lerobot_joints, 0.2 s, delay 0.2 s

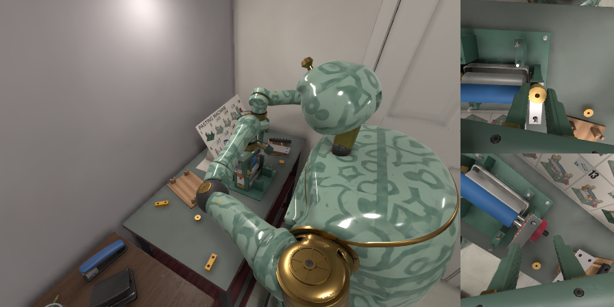R joints 94 74 -78 120 -128 117 -43, 422 -350 951, 0 1 -100, 75 -66 -1, 44. L joints 85 -19 -75 76 119 -133 -53, 391 -169 925, 0 0 -100, 21 98 0, 22. Torso joints 260. Base. Camera 125 425 1514, 40 -69 -61, -88 -48 -3
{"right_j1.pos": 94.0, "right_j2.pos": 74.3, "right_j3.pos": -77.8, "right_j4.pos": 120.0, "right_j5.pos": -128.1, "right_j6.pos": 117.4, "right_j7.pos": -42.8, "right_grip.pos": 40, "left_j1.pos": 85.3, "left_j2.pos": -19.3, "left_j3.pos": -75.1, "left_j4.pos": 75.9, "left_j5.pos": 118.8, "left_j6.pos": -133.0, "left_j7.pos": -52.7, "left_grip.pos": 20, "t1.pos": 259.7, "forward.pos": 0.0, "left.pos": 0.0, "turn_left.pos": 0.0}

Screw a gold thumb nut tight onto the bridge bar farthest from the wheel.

{"right_j1.pos": 93.9, "right_j2.pos": 74.3, "right_j3.pos": -77.9, "right_j4.pos": 120.0, "right_j5.pos": -128.1, "right_j6.pos": 117.3, "right_j7.pos": -42.8, "right_grip.pos": 40, "left_j1.pos": 91.7, "left_j2.pos": -18.0, "left_j3.pos": -81.7, "left_j4.pos": 76.0, "left_j5.pos": 120.4, "left_j6.pos": -121.8, "left_j7.pos": -13.9, "left_grip.pos": 29, "t1.pos": 260.0, "forward.pos": 0.0, "left.pos": 0.1, "turn_left.pos": 0.0}
